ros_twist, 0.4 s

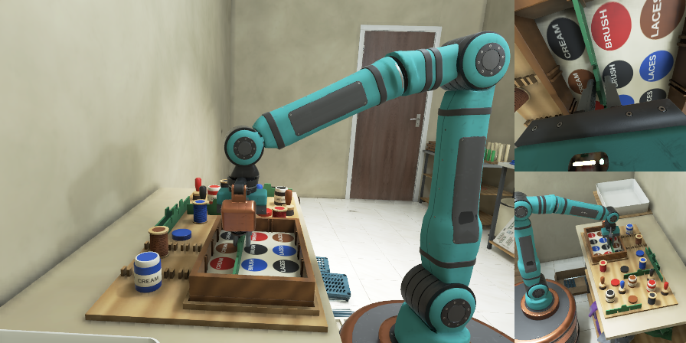R 587 22 56, -1 0 -100, -99 13 1, 17. Camera 619 707 366, -9 -97 -21, -100 9 3

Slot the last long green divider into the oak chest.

twist: {linear: {x: 0.007, y: -0.011, z: 0.140}, angular: {x: 0.00, y: 0.00, z: 0.00}}
gripper: {position: 0.017}
